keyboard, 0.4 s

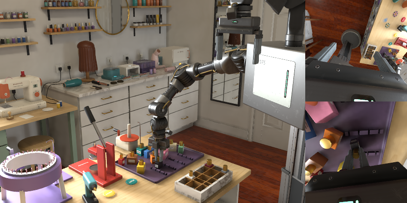R 29 819 1655, 0 100 0, 84 0 -54, 17. L 252 157 989, 0 100 0, -74 0 68, 110. Base. Camera 881, 0 28 96, 100 1 0

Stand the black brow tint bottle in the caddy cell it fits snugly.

R> r25 s1 q1 x17
